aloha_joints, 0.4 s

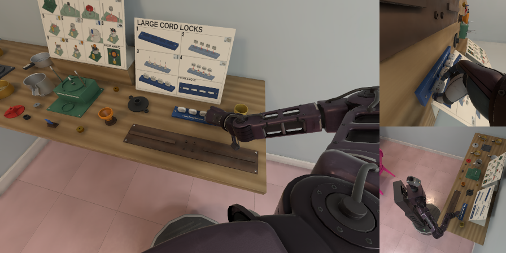R joints 72 74 -114 123 -15 -43 39, 466 -283 35, 60 -47 -64, 61 79 -1, 20, tips 13 16 104, 13 60 105, 6 37 56, -9 35 49, -18 34 45. Torso joints 639. Base. Head -22 54. Camera 117 -30 550, 54 -22 -81, -38 -93 0
[1.253, 1.296, -1.982, 2.140, -0.257, -0.753, 0.679, 0.25, 0.013, 0.016, 0.104, 0.013, 0.060, 0.105, 0.006, 0.037, 0.056, -0.009, 0.035, 0.049, -0.018, 0.034, 0.045, 0.639, 0.000, 0.000, 0.000, -0.389, 0.951]

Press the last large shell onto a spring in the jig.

[1.253, 1.296, -1.982, 2.140, -0.257, -0.753, 0.680, 0.27, 0.013, 0.014, 0.104, 0.013, 0.063, 0.105, 0.006, 0.037, 0.056, -0.009, 0.035, 0.049, -0.018, 0.035, 0.044, 0.639, 0.000, 0.000, 0.000, -0.388, 0.951]
